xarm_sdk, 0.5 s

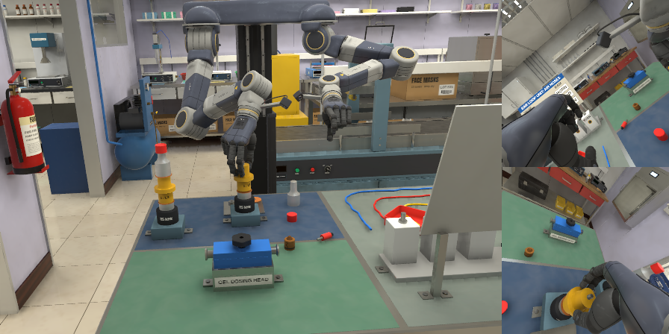R 537 -132 154, 0 0 -100, 81 -59 0, 37, tips 14 20 124, 23 73 125, 6 73 126, -10 41 58, -22 40 53. L 492 128 211, 51 -10 -85, -84 17 -52, 34, tips 15 -13 109, 15 -81 110, 6 -43 74, -10 -40 66, -22 -39 59. Base. Camera 1572 -255 488, -94 13 -30, 14 99 -3
right.set_servo_cartesian([536.8, -131.7, 153.8, -179.8, 0.1, 53.8])
right.set_gripper_position(331)
right.move_thumb(14.3, 20.3, 124.3)
right.move_index(23.4, 72.7, 125.5)
right.move_middle(5.7, 72.7, 125.5)
right.move_ring(-9.6, 41.2, 58.0)
right.move_little(-21.9, 40.4, 52.8)
left.set_servo_cartesian([491.6, 127.6, 211.3, -148.6, 0.1, -101.3])
left.set_gripper_position(304)
left.move_thumb(15.2, -12.8, 109.3)
left.move_index(15.1, -80.8, 110.3)
left.move_middle(6.4, -43.4, 74.3)
left.move_ring(-10.0, -39.9, 66.1)
left.move_little(-21.7, -38.7, 59.2)
base.move(0.0, 0.0, 0.0)

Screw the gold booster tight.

right.set_servo_cartesian([535.8, -132.3, 154.5, -180.0, 0.1, 108.7])
right.set_gripper_position(347)
right.move_thumb(14.3, 19.2, 124.3)
right.move_index(23.5, 73.5, 125.4)
right.move_middle(6.5, 74.5, 125.5)
right.move_ring(-9.6, 40.1, 63.5)
right.move_little(-20.7, 38.8, 59.3)
left.set_servo_cartesian([491.1, 127.1, 211.7, -148.6, 0.1, -101.2])
left.set_gripper_position(306)
left.move_thumb(15.2, -12.7, 109.3)
left.move_index(14.9, -80.9, 110.3)
left.move_middle(6.4, -43.4, 74.4)
left.move_ring(-10.0, -39.8, 66.1)
left.move_little(-21.5, -38.8, 59.3)
base.move(0.0, 0.1, 0.0)
